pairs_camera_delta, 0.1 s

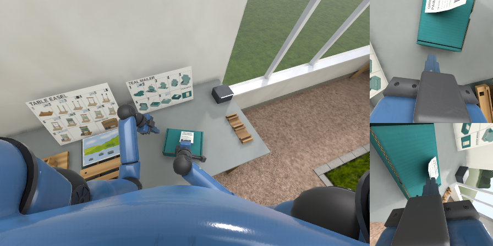R 8 107 767, 8 -26 96, 8 -96 -27, 0. L -161 47 797, 43 42 80, -9 90 -42, 0. Base. Camera 853, 0 -50 -86

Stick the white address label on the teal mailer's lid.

R: position x=-1 y=+15 z=+14 rotation rx=-3.3 ry=-0.5 rz=-0.1 grip=-1 | L: position x=+0 y=+0 z=+0 | base forward=+0 left=+0 turn_left=+0.0
